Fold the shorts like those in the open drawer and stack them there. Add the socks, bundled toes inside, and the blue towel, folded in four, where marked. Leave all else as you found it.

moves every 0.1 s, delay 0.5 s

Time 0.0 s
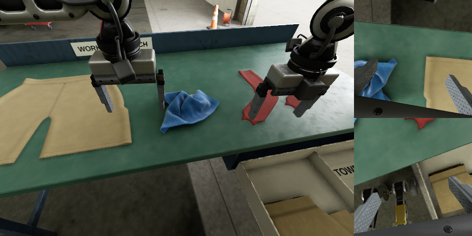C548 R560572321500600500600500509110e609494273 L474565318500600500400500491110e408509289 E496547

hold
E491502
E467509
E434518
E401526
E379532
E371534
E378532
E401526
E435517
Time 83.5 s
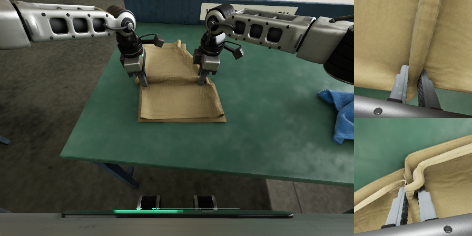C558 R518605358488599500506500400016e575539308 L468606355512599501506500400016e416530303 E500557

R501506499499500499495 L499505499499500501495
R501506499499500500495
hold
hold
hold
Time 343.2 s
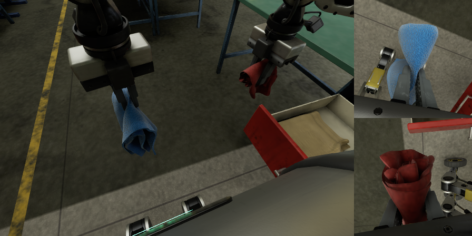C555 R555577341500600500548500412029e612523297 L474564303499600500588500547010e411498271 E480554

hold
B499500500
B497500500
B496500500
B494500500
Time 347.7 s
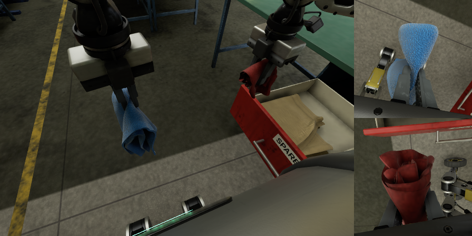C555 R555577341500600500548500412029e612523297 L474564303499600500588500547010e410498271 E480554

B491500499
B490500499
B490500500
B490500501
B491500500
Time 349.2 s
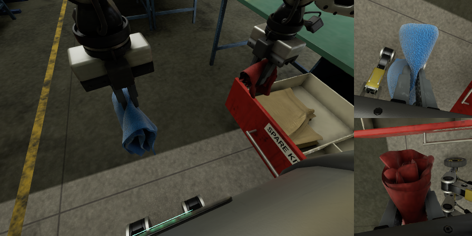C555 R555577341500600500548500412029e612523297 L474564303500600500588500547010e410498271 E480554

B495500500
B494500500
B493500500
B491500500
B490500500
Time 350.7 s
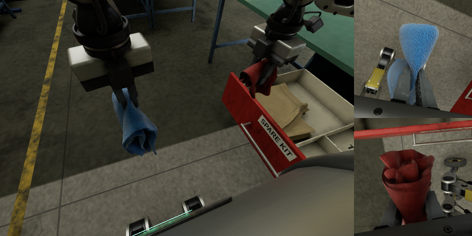C555 R555577341500600500548500412029e612523297 L474565303500600500588500547010e411498271 E480554

hold
B498500500
B496500500
B493500500
B490500499
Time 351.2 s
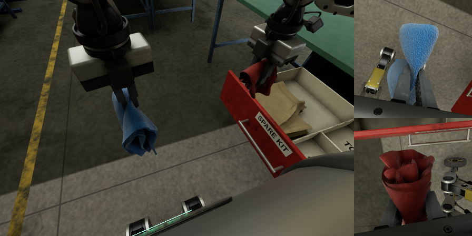C555 R555577341500600500548500412029e612523297 L474564303499600500588500547010e410498271 E480554

B487500499
B485500500
B485500501
B485500500
B485500500
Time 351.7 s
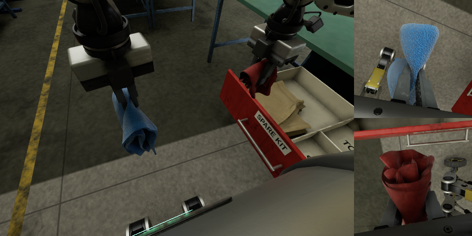C555 R555577341500600500548500412029e612523297 L474564303500600500588500547010e411498271 E480554

B486500500
B489500500
B491500500
B494500500
hold
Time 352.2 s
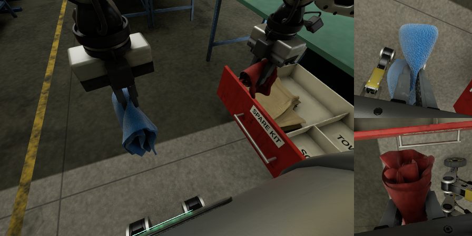C555 R555577341500600500548500412029e613523296 L474565303500600500588500547010e411498270 E480554

B500500498
B501500493
B503500486
B504500480
B505500474
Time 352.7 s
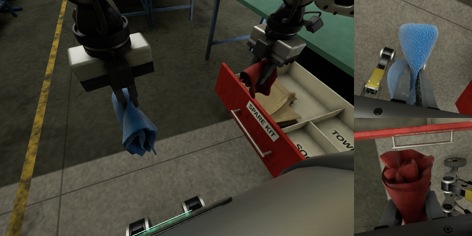C555 R555577341500600500548500412029e612523297 L474564303499600500588500547010e410498271 E480554

R501500499 B507500467
R501500499500501500500 L501500500 B508500461
B509499456
L501500500500501500500 B510499451
B511499446
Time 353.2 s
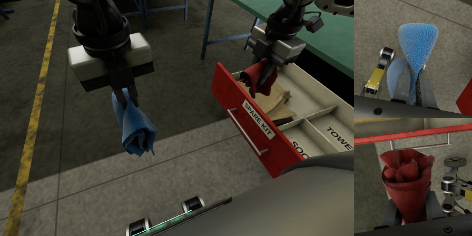C555 R555577341500600500548500412029e612523297 L474564303500600500588500547010e411498271 E480554

B511500441
R501500500 B512500436
L500499500500502500500 B514499432
B515499429
B515499426
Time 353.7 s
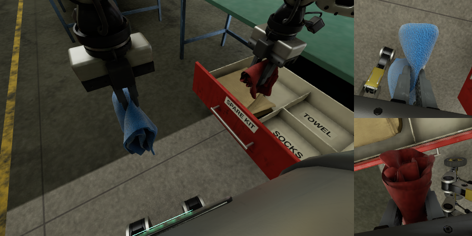C555 R555577341500600500547500412029e613523297 L474565303500600500588500548010e411498271 E480554

B515499423
B515498421
B516498420
B517499418
B517499417
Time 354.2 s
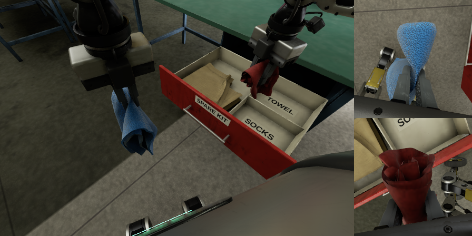C555 R555577341500600500547500412029e615523294 L474564303500600500588501547010e412498275 E480554

B516499417
B516499418
B516499418
B516499419
B516499421
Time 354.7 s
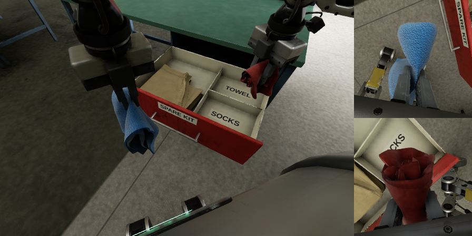C555 R555577341500600500547500412029e613523296 L474564303500600500588501547010e411498271 E480554

B516499424
B515499427
B514499430
B513499433
B512499437
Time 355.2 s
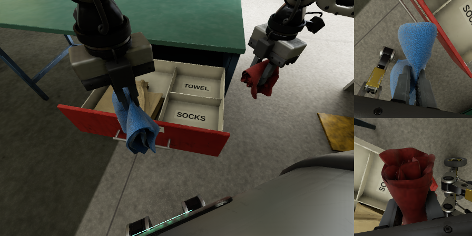C555 R555577341500600500547500412029e613523296 L474564303500600500588501547010e411498271 E480554

B512499442
B511499447
B510500451
L500500499 B508500457
R499500500 B507500463
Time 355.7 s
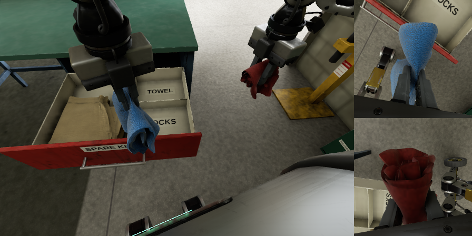C555 R555577341500600500547500412029e613523296 L474564303500600500588501547010e411498271 E480554

B506500469
B505500474
L499500500 B504500480
B503500487
R499499500 B502500494
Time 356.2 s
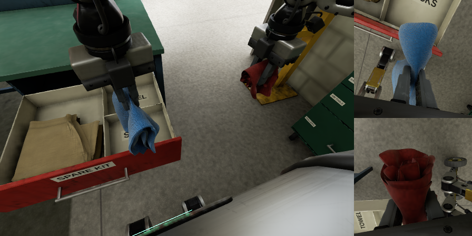C555 R555577341500600500547500412029e613523296 L474564303499600500588501547010e411498271 E480554

hold
hold
R500500500
hold
hold
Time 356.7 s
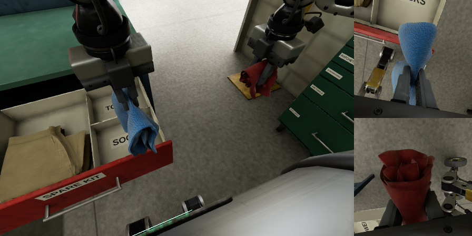C555 R555578341500600500547500412029e612523297 L474564303500600500588501547010e410498271 E480554

hold
E503500
E519502
E548505
E576508
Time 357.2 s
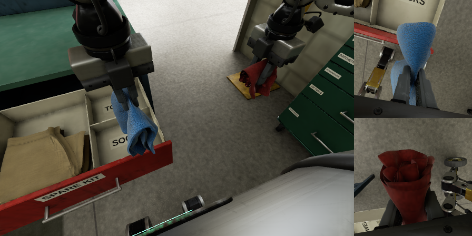C555 R555577341500600500547500412029e612523297 L474565303500600500588500547010e411498271 E480554

E589510
E580509
E552506
hold
hold
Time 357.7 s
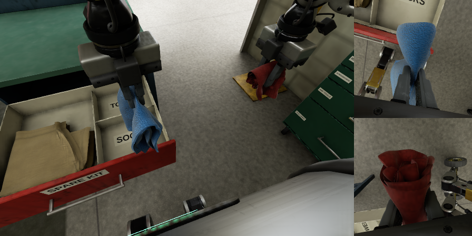C556 R563577336500600500540500408029e617523288 L479564305500600500592500540010e414498278 E484555

hold
hold
hold
hold
hold
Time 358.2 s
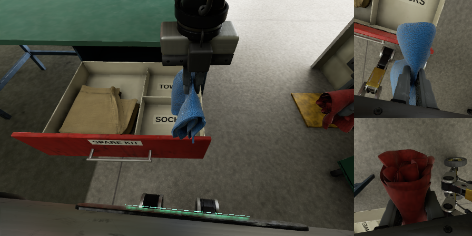C558 R596577308500600500505500400029e629522244 L507564308500600500600500505010e436497306 E505557

hold
hold
hold
hold
hold
hold
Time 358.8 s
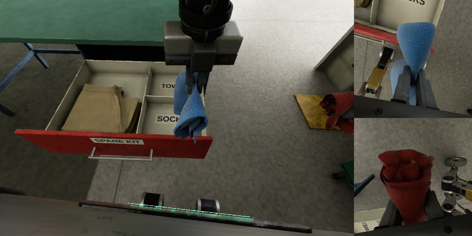C558 R597577307500600500504500400029e629522242 L508564308500600500600500504010e436497307 E506557

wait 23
B502500499
B503500499
B504500499
B504500498
B505500498
B505500498
B506500497
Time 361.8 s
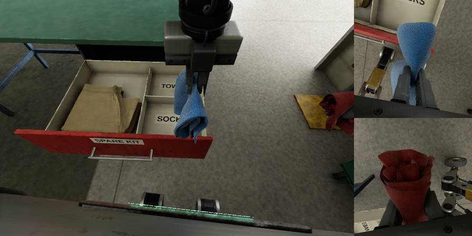C558 R597576307500600500504500400029e629522243 L508564308500600500600500504010e436497307 E506557

B507500497
B508500497
B508500496
B508500496
B509500496
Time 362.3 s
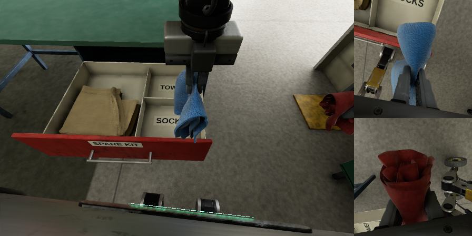C558 R597577307500600500504500400029e629522243 L508564308500600500600500504010e437497307 E506557

B510500496
B510500496
B510500496
B510500495
B510500495
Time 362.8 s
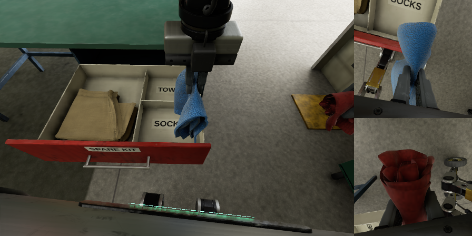C558 R597577307500600500504500400029e629522242 L508564308500600500600500504010e436497307 E506557

B510500495
B511500496
B511500496
B511500495
B510500495
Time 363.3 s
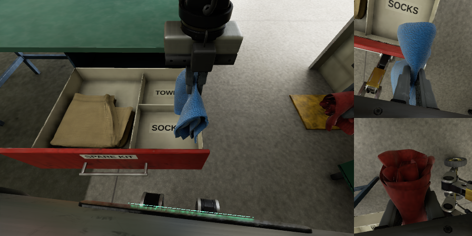C558 R597577307500600500504500400029e629522242 L508564308500600500600500504010e436497307 E506557

B510500496
B510500496
B509500496
B509500496
B509500496
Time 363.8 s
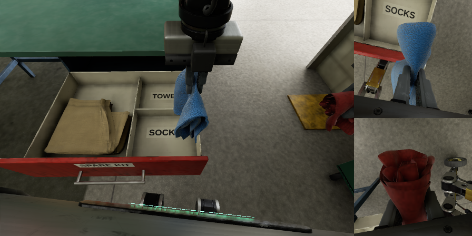C558 R597577307500600500504500400029e629522242 L508564308500600500600500504010e436497307 E506557

B508500496
B507500497
B507500497
B507499497
B506499497
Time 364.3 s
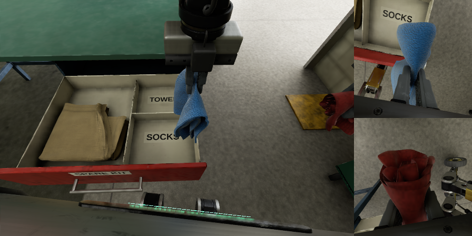C558 R597577307500600500504500400029e629522242 L508564308500600500600500504010e436498307 E506557

B505500497
B497500501
B489499505
B487499506
hold
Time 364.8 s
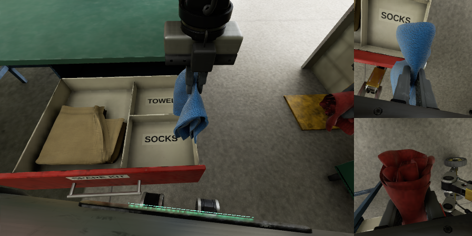C558 R597576307500600500504500400029e630522243 L508564308500600500600500504010e437498307 E506557

hold
hold
hold
hold
hold
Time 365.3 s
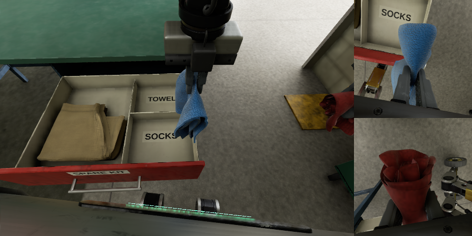C558 R597576307500600500504500400029e629522243 L508564308500600500600500504010e436498308 E506557

hold
hold
hold
hold
hold
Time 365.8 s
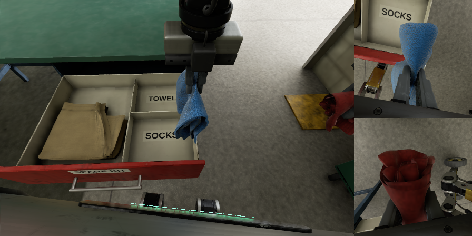C558 R597577307500600500504500400029e629522242 L508564308500600500600500504010e436498307 E506557

hold
hold
hold
hold
hold
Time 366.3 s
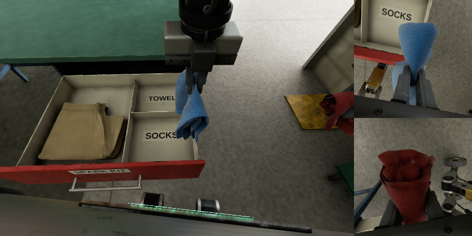C558 R597577307500600500504500400029e629522242 L508564308500600500600500504010e436497307 E506557

R494500501 L491500501
R488500502 L480499503
R481500503 L471498505500500500500
R477501503 L465499505
R475502503 L463499506500500500500
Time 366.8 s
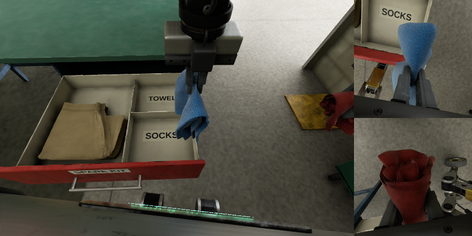C558 R597577307500600500504500400029e629522242 L508564308500600500600500504010e436497307 E506557

R474502504500499500500 L464499507
R473503504 L465499507
R473503504 L466499507500500500500
R473503504 L467499507
R473503504e491491521 L469500507500500501500
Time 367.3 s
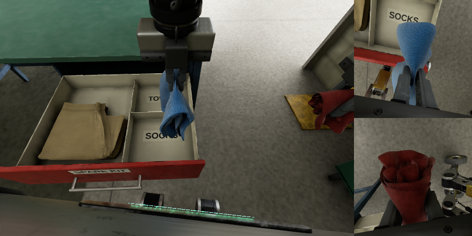C558 R589577308500600500504500400029e628520247 L496563310500600500600500504010e424498305 E506557

R472503504 L471500508
R472503504 L471500509500500500500
R472504504500499500500 L473500508e479504484
R471504504 L474500508500500500500
R470504504 L476499509
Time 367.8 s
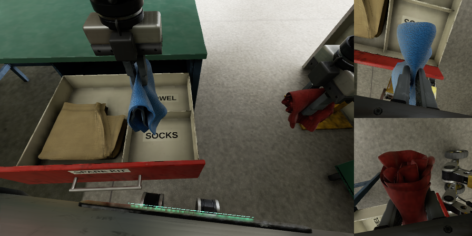C558 R574578310500600500505500400029e625517258 L476563313500600500600500505010e406502297 E506557

R469504505 L477500510
R467505505 L478501510
R466505504e476494526 L479502510
R466505505 L480502510500500500500
R466506505 L481502511
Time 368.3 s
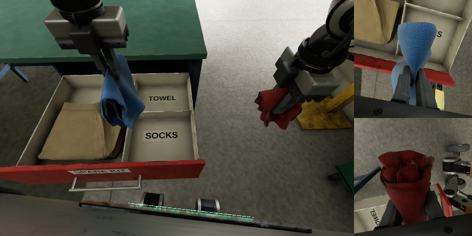C558 R558580311500600500506500400029e617514271 L461563317500600500600500506010e394505289 E506557

R466507505 L481501512
R466507504 L482501511
R466508504 L482502511
R467509504 L482502511
R468509504 L481502511
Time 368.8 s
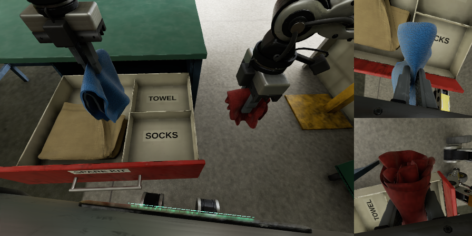C558 R540583314500600500506500400029e604512286 L448563322500600500600500507010e388509283 E506557

R468509504 L481502510
R469510503 L481502510
R471512502e473504510 L481502510
R473514502 L480502510
R474516502 L479502509e497499495
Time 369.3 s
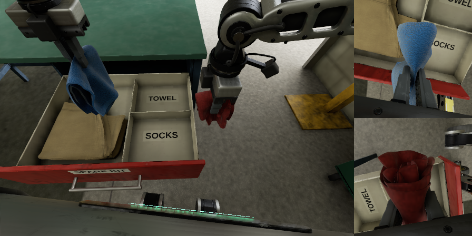C558 R521588316500600500506500400029e588514297 L438564328500600500600500507010e384512280 E506557

R474520502 L480502509
R474522502 L480502509
R475524501 L480503509
R476524501 L480502509
R480523501 L482502508
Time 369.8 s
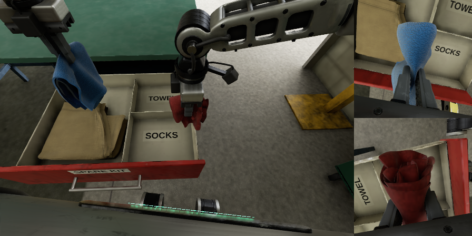C558 R504594317500600500506500400029e572517303 L427565334500600500600500507010e382514277 E506557

R484520501 L485502506
R487515500 L489501504
R491510500 L492500503
R496505500 L496500502
hold
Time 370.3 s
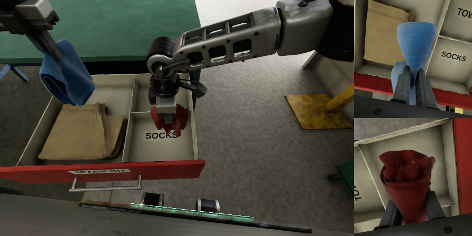C558 R490606317500600500506500400029e557527306 L415567339500600500600500507010e381515275 E506557

R500500500
hold
hold
hold
hold
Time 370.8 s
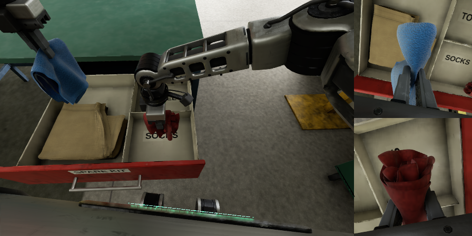C558 R484614317500600500506500400029e550532305 L410568341500600500600500507010e381516275 E506557

hold
hold
hold
hold
hold
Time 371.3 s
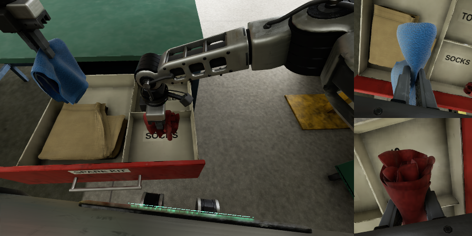C558 R484614317500600500506500400029e550532305 L410568341500600500600500507010e380516275 E506557

hold
hold
hold
hold
hold
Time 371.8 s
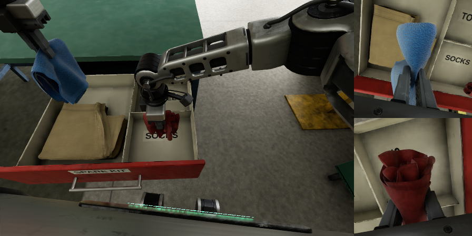C558 R484614317500600500506500400029e550532305 L410568341500600500600500507010e380516275 E506557

hold
R500504503501500500500
R499508507502500500500
R498512509503500500500
R498514511504501501500
R498516512504501501500
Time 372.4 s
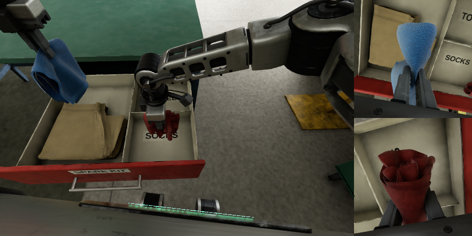C558 R484614317500600500506500400029e550532305 L410568341500600500600500507010e380516275 E506557

R498516511504500500500
R498516510504500500500
R498516509504500500500
R499516508504500500500
R499516507505500501500
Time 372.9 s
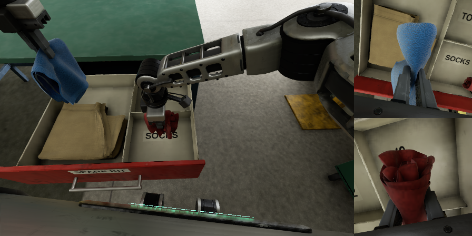C558 R483619321500600505505505400029e548535305 L410568341500600500600500507010e381516275 E506557

R499517506505500501500
R499517504504500500500
R500517504504500500500
R500518503505500501500
R500518503505500500500e499517495
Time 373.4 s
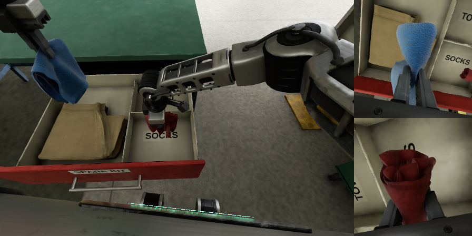C558 R482628326500599512505512401029e545540304 L410568341500600500600500507010e380516275 E506557

R500518502505500500500e499520494
R500519503505500500500e500519493
R500518502505500501500e499519494
R500517501504501501500e498517494
R501516500504500500500e499516493
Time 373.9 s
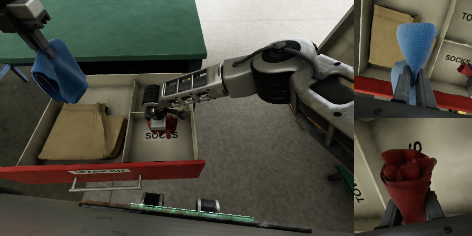C558 R482638329498598520505520402029e542546302 L410568341500600500600500507010e381516275 E506557

R500515495504500500500e501518492
R500514491503500500500
R501513488502500500500
R500511486502500500500
R501509486
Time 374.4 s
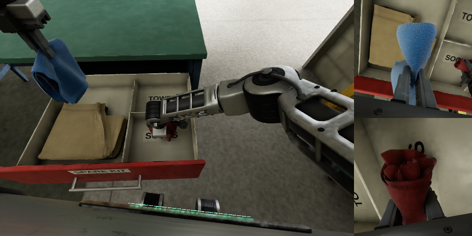C558 R482648330498596529505529404029e542556299 L410568341500600500600500507010e381516275 E506557

R501506488
R501504490
R500503493
R500502496
hold
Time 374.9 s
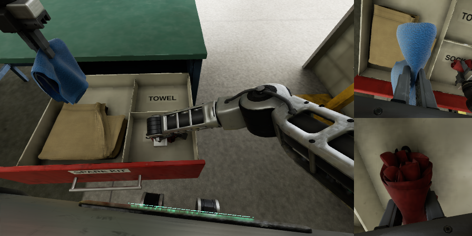C558 R482655325498594534505534406029e542563295 L410568341500600500600500507010e381516275 E506557

hold
hold
hold
hold
hold
